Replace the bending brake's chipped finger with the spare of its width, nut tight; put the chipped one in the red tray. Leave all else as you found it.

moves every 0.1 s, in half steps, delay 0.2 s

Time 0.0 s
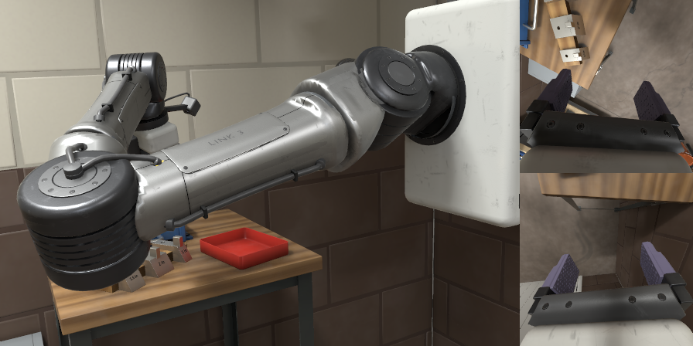C512 R536548542464593503440475576094e630529552 L455546450502594533567523430094e458535360

hold
R500496500 L500496500
R500482500e500482500 L500482500e500482500
R500466500e500464500 L500466500e500464500
R500450500e500452500 L500452500e500454500
R500444500e498450501 L500444500e497452503
R500448500e498452501 L500448500e497454503
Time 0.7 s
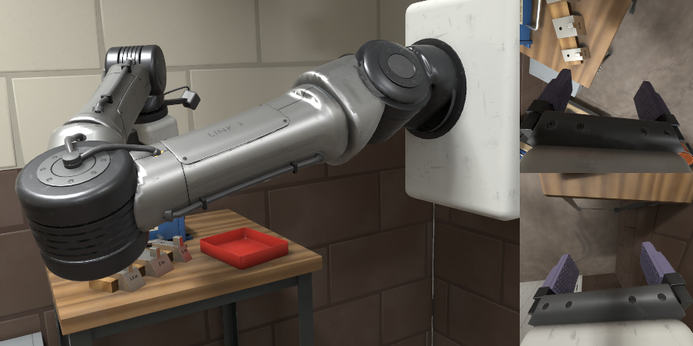C512 R536544542464593503440475576094e630526552 L455542450502594533567523430094e458531360

R500462500e500460500 L500460500e500460500
R500464500e500462500 L500462500e500460500
R500464500e500462500 L500464500e500462500
R500462500e500464500 L500464500e500464500
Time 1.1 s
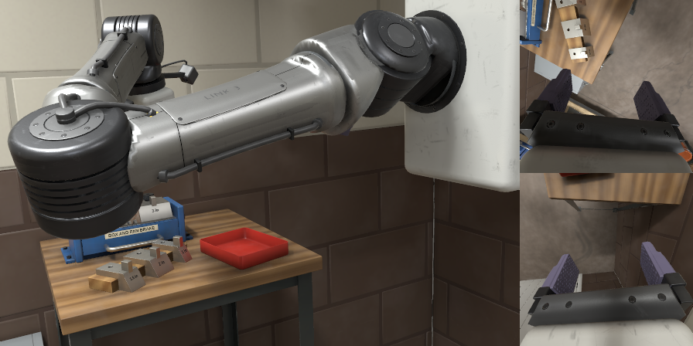C512 R536534542464593503440475576094e630516552 L455532450502594533567523430094e457522360

R500468500e500468500 L500468500e502466499
R500478500e502472499 L500478500e505470497
hold
hold
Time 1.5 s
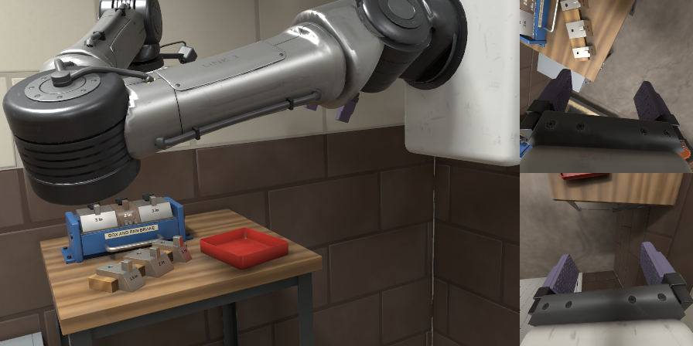C512 R536527542464593503440475576094e630509552 L455525450502594533567523430094e457515360

hold
hold
hold
B500500502
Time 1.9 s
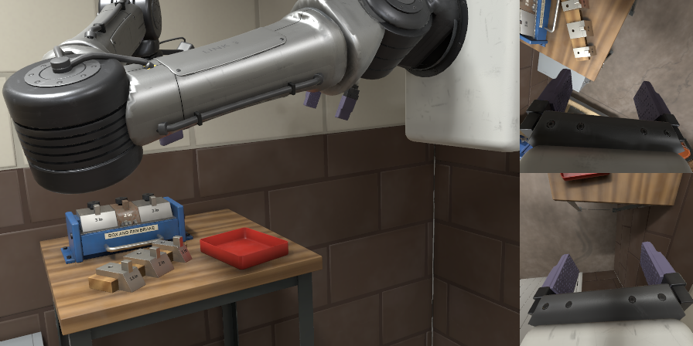C512 R536526542464593502440475576094e630507552 L455524450502594533567523430094e458513360

B501500507
B503500516
B505500526
B507500535
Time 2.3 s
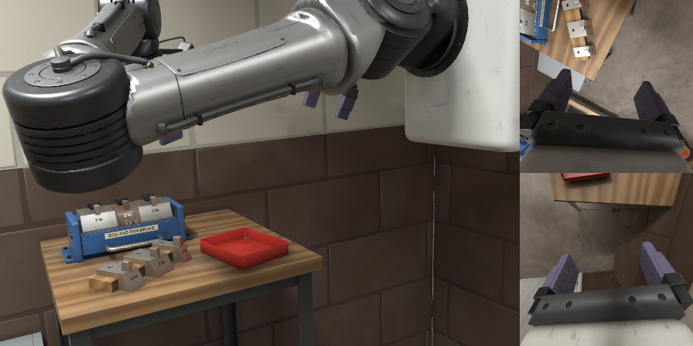C512 R535526541464593502439475575094e629507552 L455524449502594533568523430094e458513359

B508500543
B509499552
B511499559
B513499566
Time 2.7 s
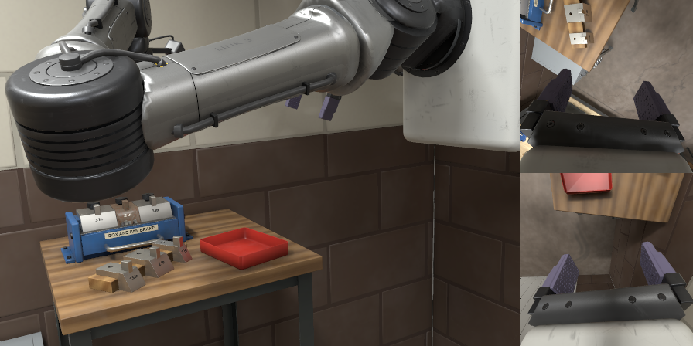C512 R524526538464593499433475569094e616507557 L452524438499594533574523437094e464513349

B514498571
B515496577
B515496581
B516495584
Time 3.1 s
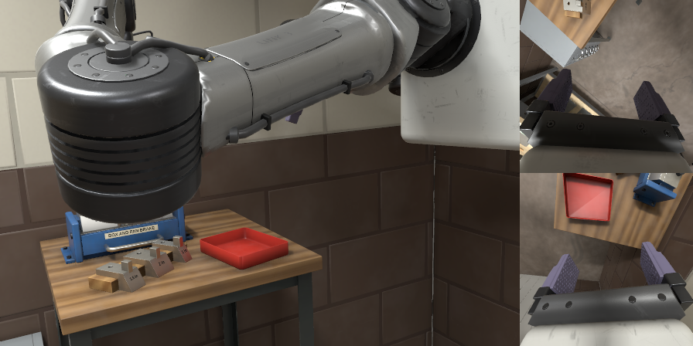C512 R502526528465593492421475556094e589507564 L450524417492594532584523452094e478513332

B516493585
B516492586
B516492586
B515491585
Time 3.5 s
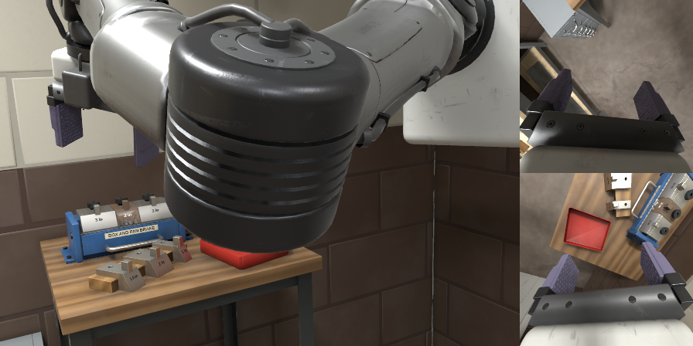C512 R479526511468593484410475536094e555507567 L454524391485594529593523473094e502513314

B513490583
B512490580
B511490575
B509490570
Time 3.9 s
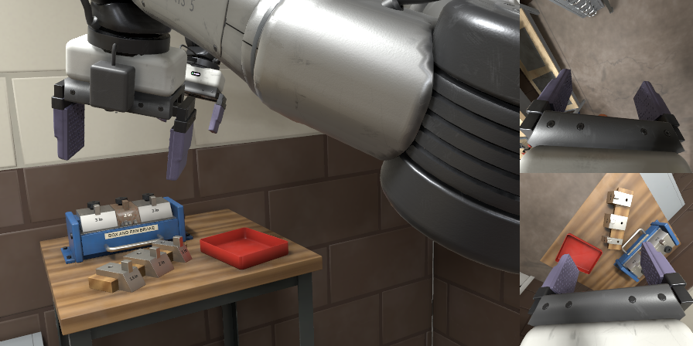C512 R461526489473593477404475513094e521507562 L466524367478594525597523497094e531513304

B507491564
B506492557
B505493549
B504494541
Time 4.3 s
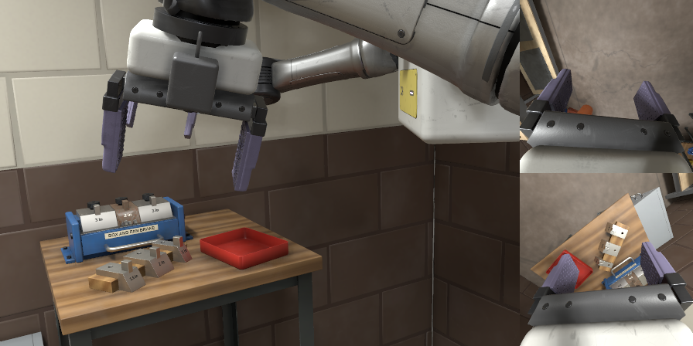C512 R452526468478593472403475493094e496507552 L482524350474594520596523517094e558513302

B503495533
B502497524
B501499514
hold
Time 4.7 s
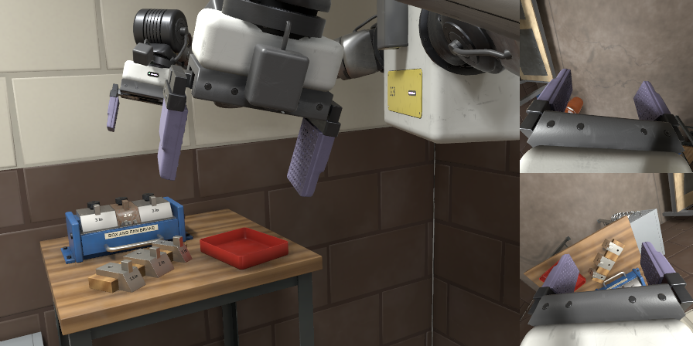C512 R449526455481593469405475481094e483507543 L494524341472594517593523528094e576513303

hold
hold
hold
hold
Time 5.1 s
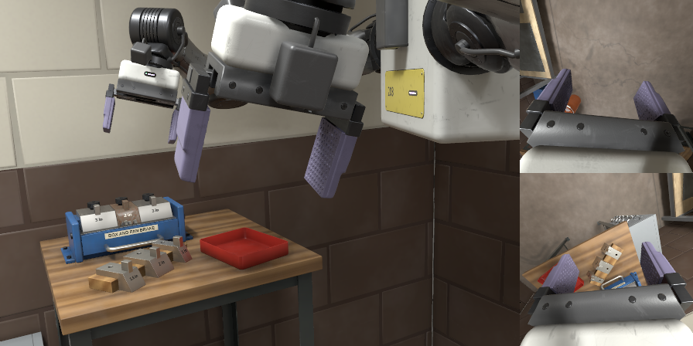C512 R449526452482593469406475479094e480507541 L497524339471594516592523531094e579513303

hold
R495506505501504496500
R486518515505514491500e500490506
R471532531507528483500e499474510
R457544550511544476500e500466515
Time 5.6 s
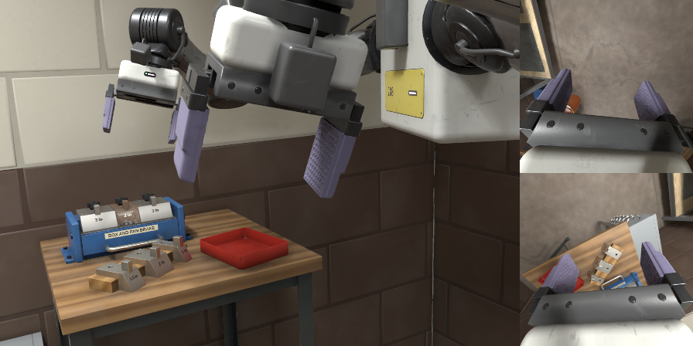C512 R448526452483593469405476479094e480507541 L496524339471594516592523531094e579513303

R445552572512560470500e503464519
R434556594515572469500e504458522
R426552618516584471500e508448529
R422544640515594475500e508446529
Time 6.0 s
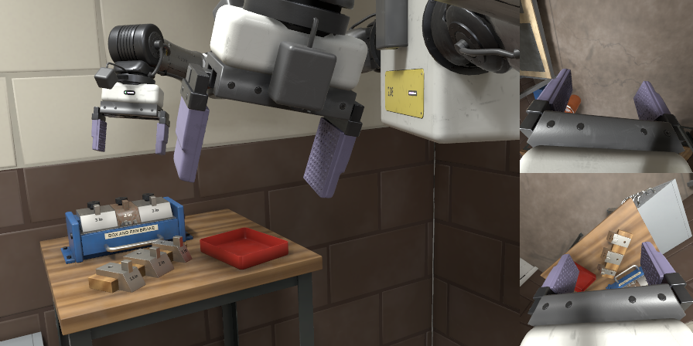C512 R440535462491597480401492507094e480501544 L496524339471594516592523531094e579513303

R421532657514600479500e512444530 Le498498499
R426518668513602485500e513444528
R434502671512598493500e517448530
R444488663511590499500e515458527
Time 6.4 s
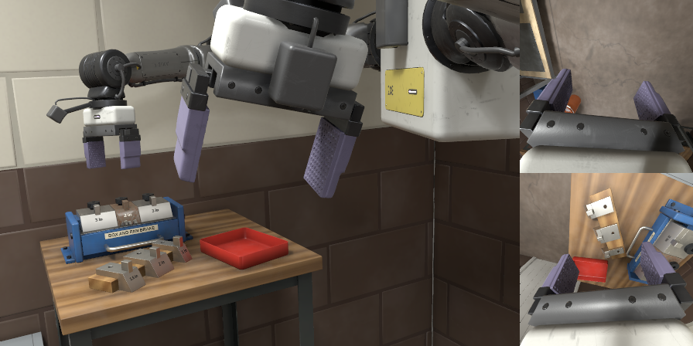C512 R425544489501600493425506566094e482490550 L497524339471594516592523531094e579512303

R456484643508578502500e514466523
R469482618505564504500e512470518
R480482586503546503500e511478513
R489488549501526502500
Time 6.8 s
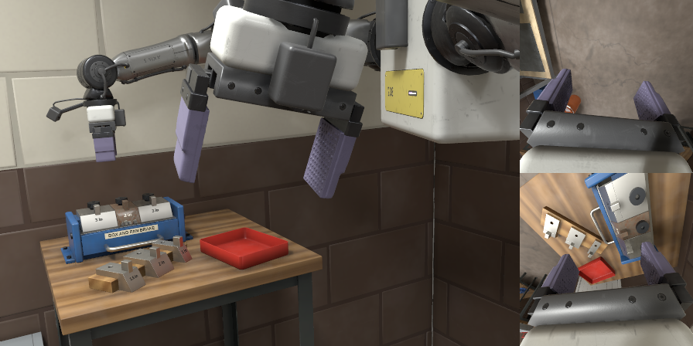C512 R413543523502600498481502598094e486481555 L496524339471594516592523531094e579512303

R496496515502508501500
hold
R501502498
hold
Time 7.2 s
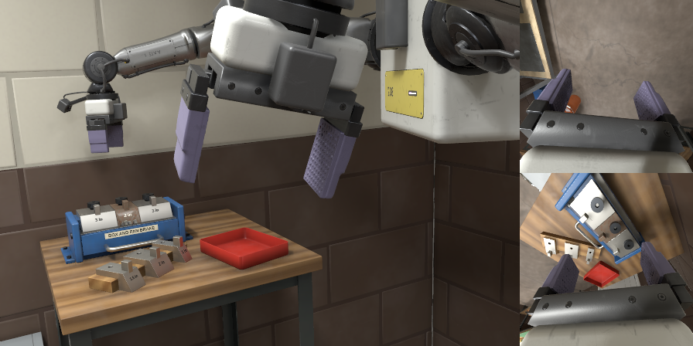C512 R410541535500600499504501600094e487479557 L497524339471594516592523531094e579512303

hold
R501500498500502500460
R502506501500514500460
R501512502500530500460
R503522505500554500500
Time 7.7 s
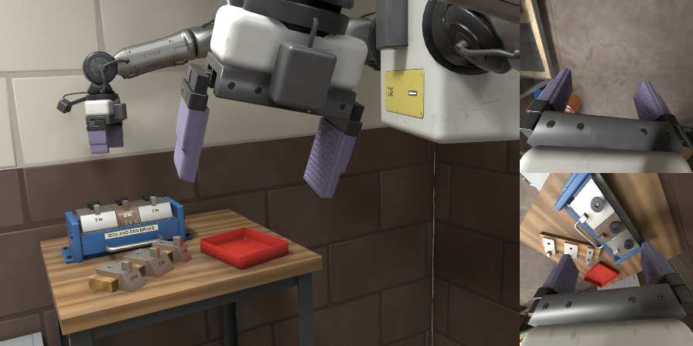C512 R410541535500600500505500600094e487479557 L496524339471594516592523531094e579512303

R503528505500572500460
R505532505500582500460
R505534505500586500462
R504534507500588500500
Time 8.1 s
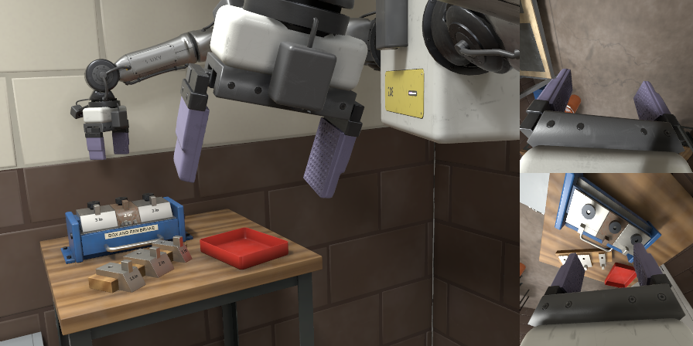C512 R411546536500600500544500590070e487480558 L496524339471594516592523531094e579512303

R504534507500586500500e495506496
R502534507500586500500e497504495
R503532505500586500500
R505534505500586500500
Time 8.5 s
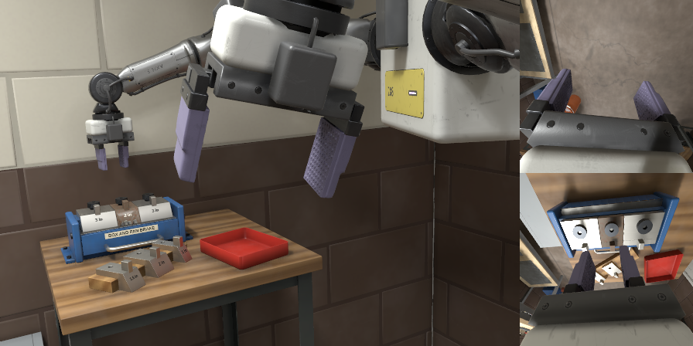C512 R411553537500600500588500548037e487482558 L496524339471594516592523531094e579512303

R504532507502582501500e503520505
R503524505500564500500e499520504
R501516502500544500500e499514502
R499508502500524500500
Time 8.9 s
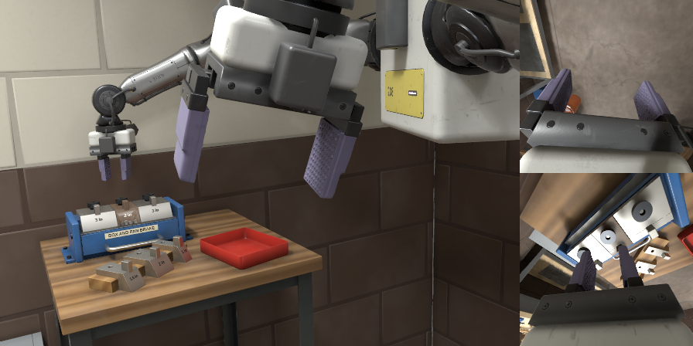C512 R412559538500600500600500490037e486485557 L496524339471594516592523531094e579512303

hold
hold
hold
R502506501500504500500
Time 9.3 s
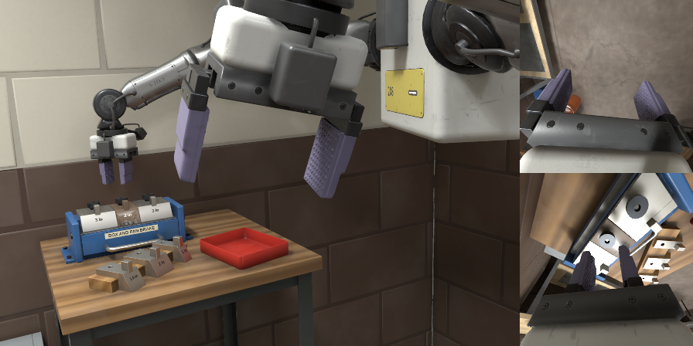C512 R412561539500600500597500475037e486486558 L497524339471594516592523531094e579512303

R501514502500510500500
R503526505500520500500
R505534505500528500500
R505536505500532500500
R503532503500534500500
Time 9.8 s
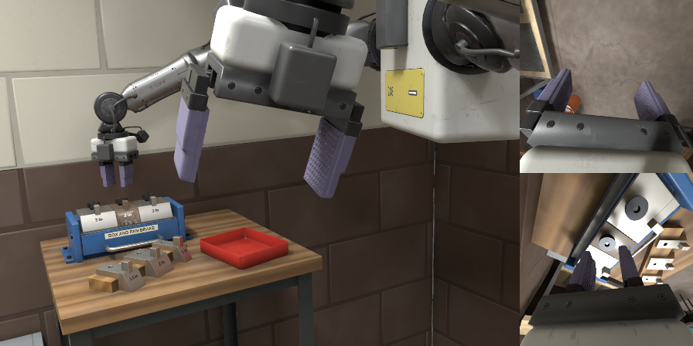C512 R412564539500600500595500469037e486488558 L496524339471594516592523531094e579512303

R500528500500534500500
R500524500500532500500
R500516500500524500500
R499510502500516500500
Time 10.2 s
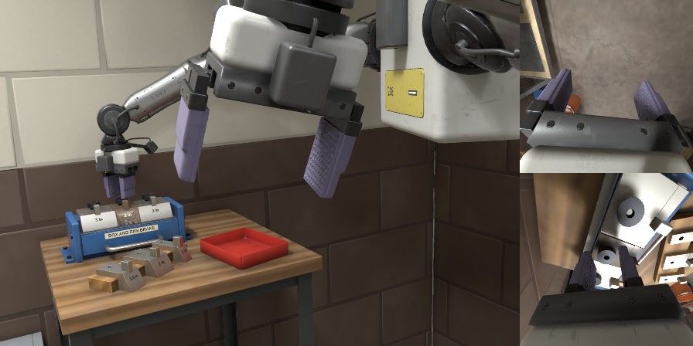C512 R413571540500600500585500447037e486491557 L496524339471594516592523531094e579512303

R500506500500508500500
hold
hold
R500500500500500500464
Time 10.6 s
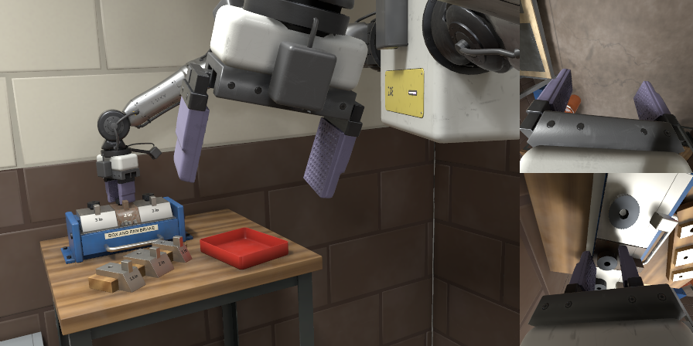C512 R413573540500600500577500436037e485493556 L496524339471594516592523531094e579512303

hold
hold
hold
hold
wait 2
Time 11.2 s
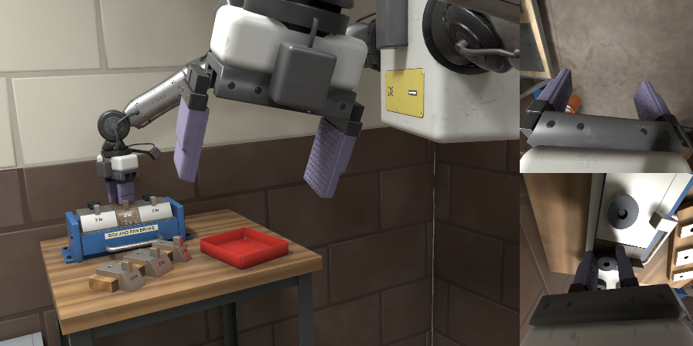C512 R413573540501600500577500436028e485493556 L496524339471594516592523531094e579512303

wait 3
R499500502500456500500
R499500502500410500500
R500500500499388502500
R500500500499386502500
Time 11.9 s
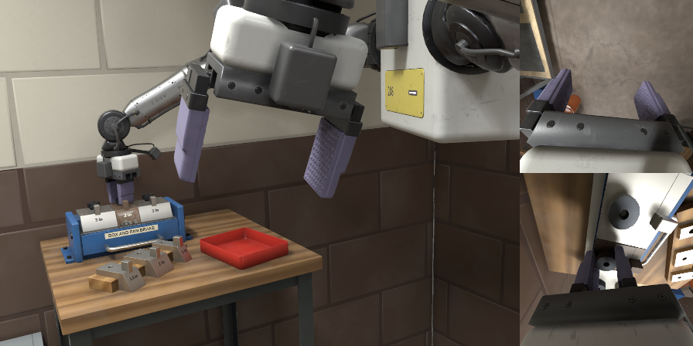C512 R413573540501600500583500444027e485493556 L497524339471594516592523531094e579512303

R500500500500386500500
R500500500500386500500
R500500500500386500500e502498501
R502500501500384500500
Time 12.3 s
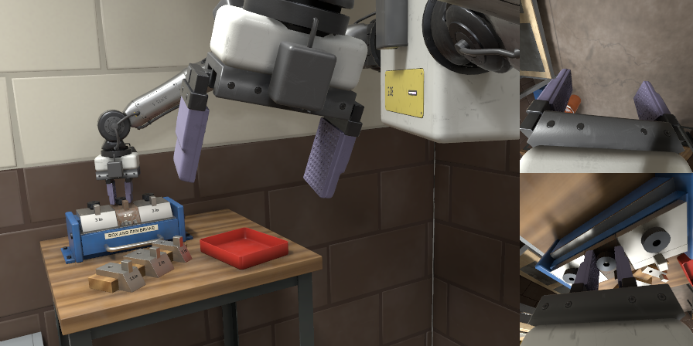C512 R413573540500600500598500521027e486495557 L496524339471594516592523531094e579512303

R502500501500386500500
R502500501500386500500
R502500501500386500500
R502500501500386500500
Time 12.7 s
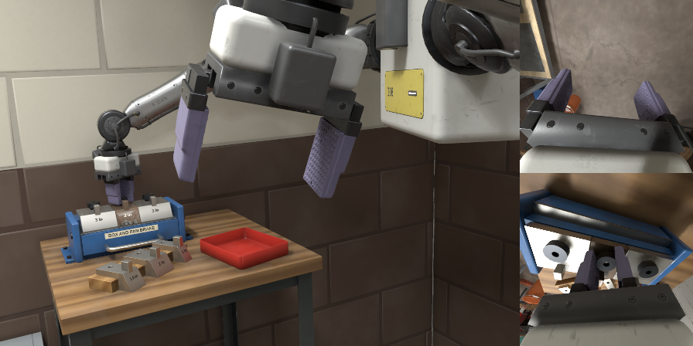C512 R413573540500600500552500586027e486496558 L496524339471594516592523531094e579512303

R501500502500386500500
R501498502500386500500
R501498502500386500500
R501498502500386500500
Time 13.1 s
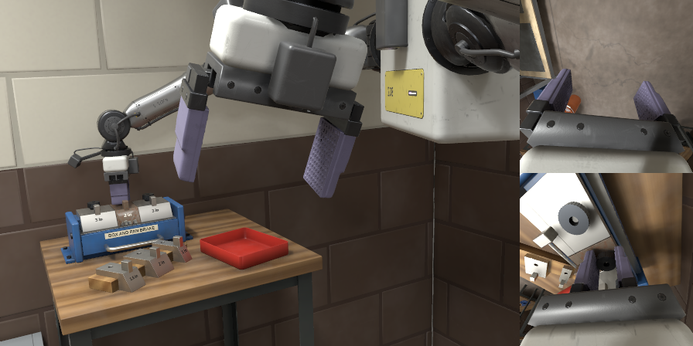C512 R413573540500600500474500596027e487497558 L496524339471594516592523531094e579512303

R501498502500386500500
R501498502500386500500e501500502
R501498502500386500500
R501498502500384500500
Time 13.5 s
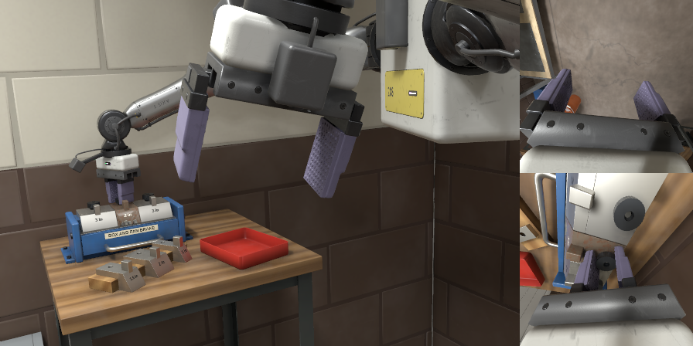C512 R413573539500600500412500547027e487499559 L496524339471594516592523531094e579512303

R501498502500386500500
R501498504500386500500
R501498504500386500500
R499498504500386500500
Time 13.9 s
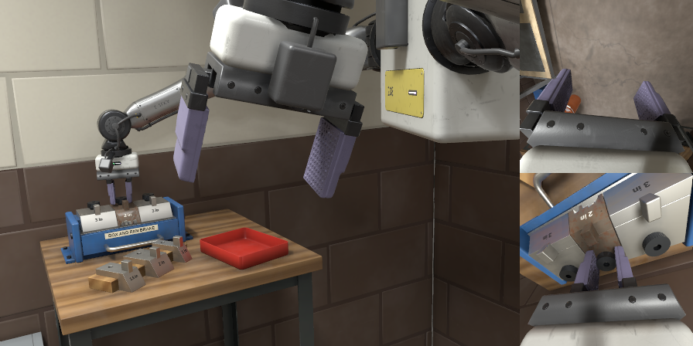C512 R413573539500600500405500468027e488499559 L496524339471594516592523531094e579512303

R499498502500386500500e500498500
R499498502500390500510
R499498502500414500506
R499498502500450500500
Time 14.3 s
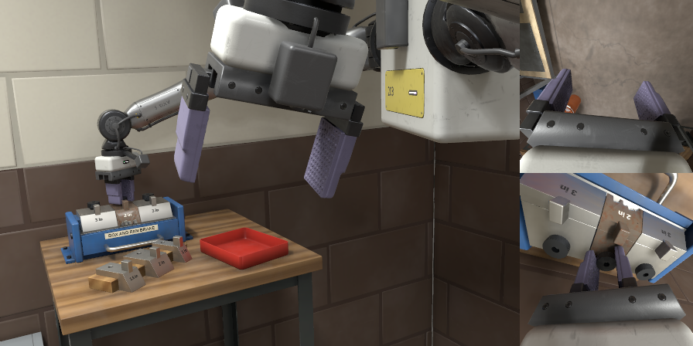C512 R413573540500600500458500409027e488500560 L497524339471594516592523531094e579512303

R499498502500516500500
R499500502500574500500
R500500500500606500500
R501500498500612500500
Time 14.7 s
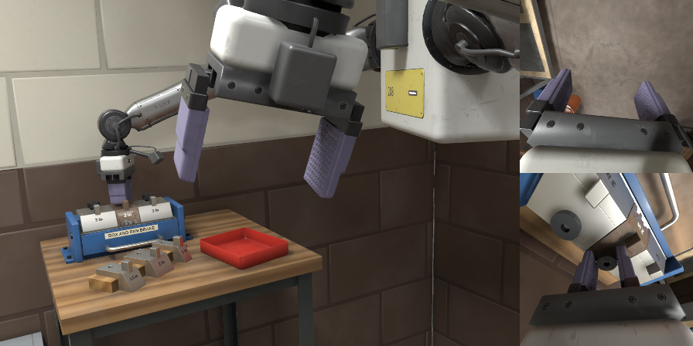C512 R413573540500600500490500400033e488500560 L496524339471594516592523531094e579512303

R500500500500612500500e497492497
R500500500500612500500
R500500500500612500500
R500500500500612500500
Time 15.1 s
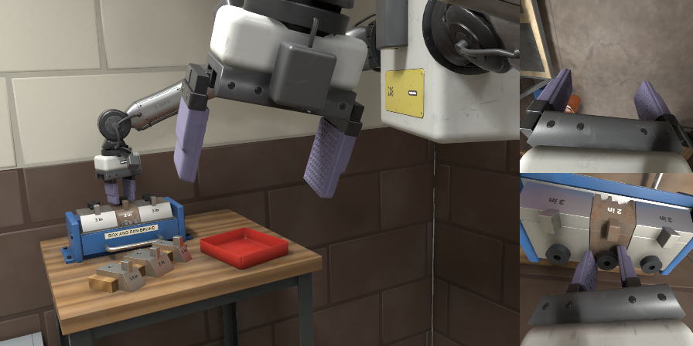C512 R413573540500600500424500435033e488500559 L496524339471594516592523531094e579512303

R500500500500612500500
R500500500500612500500
R500500500500610500500
R500500500500610500500e497492497
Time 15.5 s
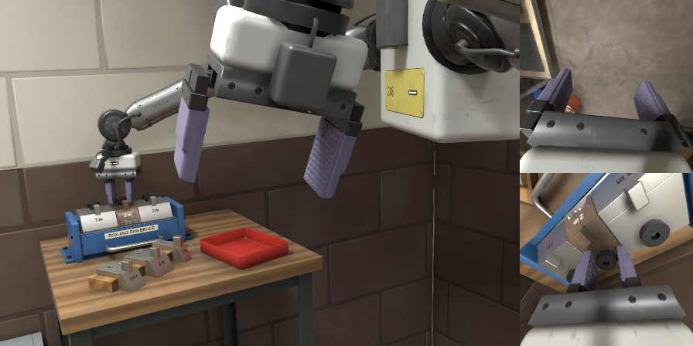C512 R413573540500600500400500509033e488499559 L496524339471594516592523531094e579512303

R498498499500612500500
R500500500500612500500
R500500500500612500500
R502500501500612500500
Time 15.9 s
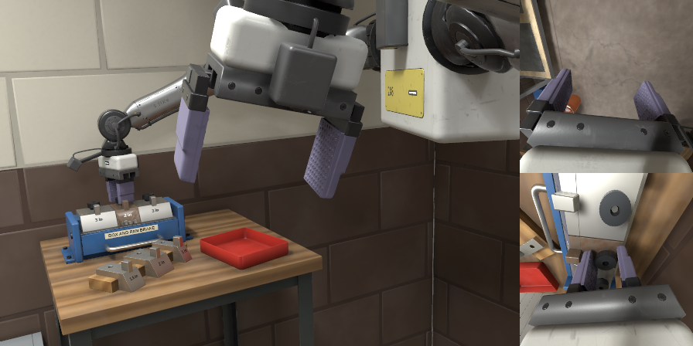C512 R413573540500600500436500577033e487498559 L496524339471594516592523531094e579512303

R500498500500612500500e497488497
R500500500500612500500
R498500499500612500500
R500500500500612500500
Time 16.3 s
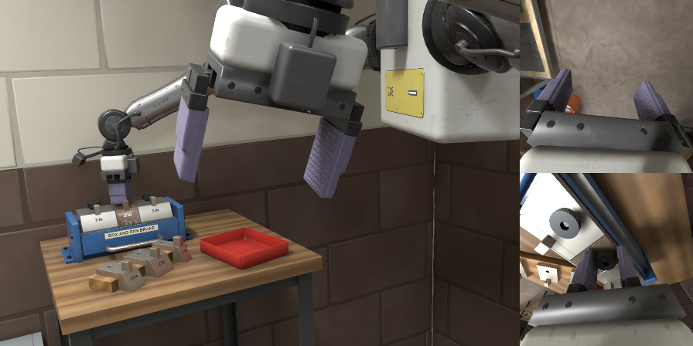C512 R413573540500600500511500599033e487497559 L496524339471594516592523531094e579512303

R500500500500612500500
R500500500500610500500
R500500500500610500500
R500500500500612500500
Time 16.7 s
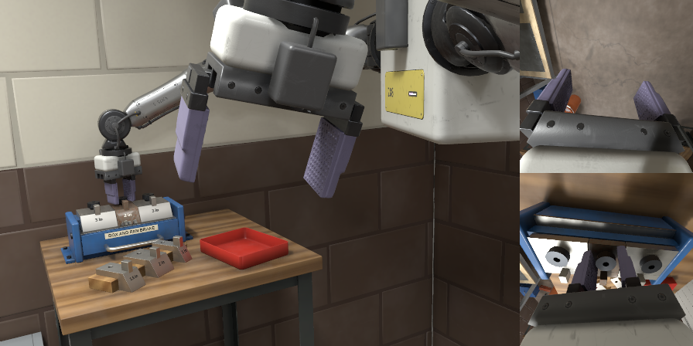C512 R413573540500600500579500562033e487495558 L496524339471594516592523531094e579512303

R500500500500612500500e494486492
R500500500501612498500
R500498500500612500500
R500500500500606500491
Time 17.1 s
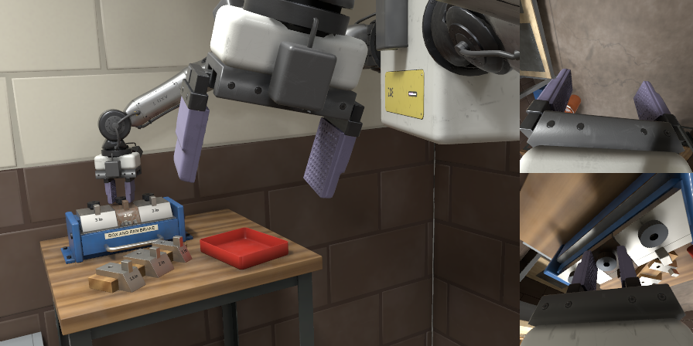C512 R413573540500600500599500487033e486494557 L496524339471594516592523531094e579513303

R502500501500584500500
R500500500500556500500
R500500500500528500500
hold
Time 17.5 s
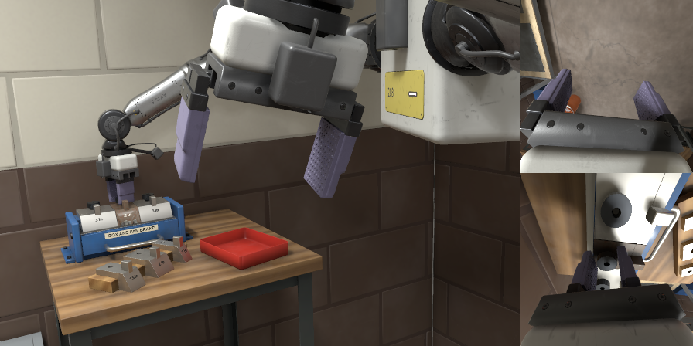C512 R413573540500600500566500425033e485492556 L497524339471594516592523531094e579513303

hold
R499500502500500500500
hold
hold
